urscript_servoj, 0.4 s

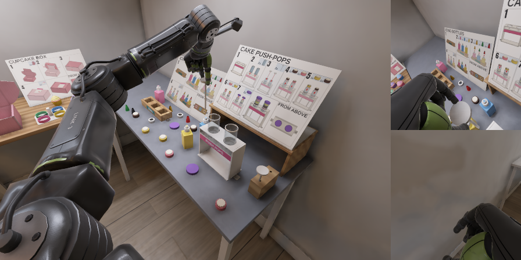R joints 42 78 -36 114 40 -77 117, 519 -452 1048, 57 20 -80, 32 -95 0, 26, tips 15 18 124, 15 75 126, 6 43 74, -10 40 66, -21 39 59. L joints 99 56 -76 75 55 -94 76, 591 464 1147, 16 -8 -98, -49 -87 -1, 22, tips 15 -21 125, 15 -71 125, 6 -45 63, -10 -43 56, -22 -41 51. Torso joints 433. Base. Head 42 38. Camera 87 57 1415, 59 53 -61, 67 -74 0
servoj([0.7416, 1.3653, -0.6239, 1.9928, 0.6954, -1.3460, 2.0374]) # right
rq_move(186) # right
set_thumb([0.015, 0.018, 0.124]) # right
set_index([0.015, 0.075, 0.126]) # right
set_middle([0.006, 0.043, 0.074]) # right
set_ring([-0.010, 0.040, 0.066]) # right
set_little([-0.021, 0.039, 0.059]) # right
servoj([1.7337, 0.9725, -1.3338, 1.3089, 0.9519, -1.6352, 1.3221]) # left
rq_move(197) # left
set_thumb([0.015, -0.021, 0.125]) # left
set_index([0.015, -0.071, 0.125]) # left
set_middle([0.006, -0.045, 0.063]) # left
set_ring([-0.010, -0.043, 0.056]) # left
set_little([-0.022, -0.041, 0.051]) # left
set_torso([0.433])
set_base([0.000, 0.000, 0.0000])
set_head([0.7303, 0.6577])

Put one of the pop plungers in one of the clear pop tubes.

servoj([0.7420, 1.3642, -0.6241, 1.9920, 0.6950, -1.3466, 2.0366]) # right
servoj([1.6998, 0.9338, -1.3437, 1.3868, 0.9224, -1.6824, 1.4166]) # left
rq_move(236) # left
set_thumb([0.016, -0.035, 0.122]) # left
set_index([0.017, -0.057, 0.122]) # left
set_ring([-0.010, -0.044, 0.055]) # left
set_little([-0.021, -0.041, 0.051]) # left
set_base([0.000, 0.000, 0.0001])
set_head([0.7283, 0.6581])
